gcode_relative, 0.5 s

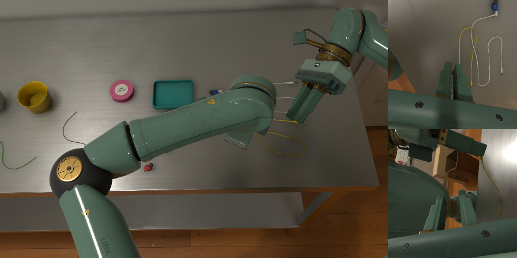R 508 -26 161, -68 62 -40, 65 24 -73, 22. L 515 76 118, 27 -7 -96, 81 -52 27, 5. Camera 178 182 811, 44 1 -90, -9 -99 -5

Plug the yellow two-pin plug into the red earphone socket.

T1 G91 G1 X23.6 Y18.3 Z-30.8 A-9.6 B22.1 C-25.3 S21.7
T2 G91 G1 X0.0 Y0.2 Z0.0 A0.0 B0.0 C0.0 S0.4
